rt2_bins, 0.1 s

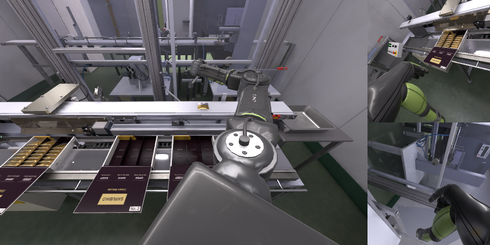R 288 -801 263, -72 -48 -50, 57 -82 -4, 45, tips 15 6 124, 15 88 126, 6 43 74, -10 40 65, -22 39 59. L 450 253 360, 0 0 -100, -100 0 0, 96, tips 15 12 123, 21 -106 124, 4 -106 125, -13 -107 122, -28 -104 102. Base. Head -56 45. Camera 67 -69 622, 40 -59 -71, -83 -56 0

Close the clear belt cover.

0 128 128 128 128 128 128 136 128 128 128 128 128 128 128 128 128 128 128 128 128 128 128 128 128 128 128 128 128 0 128 128 128 128 128 128 128 128 128 128 128 128 128 128 128 128 128 128 128 128
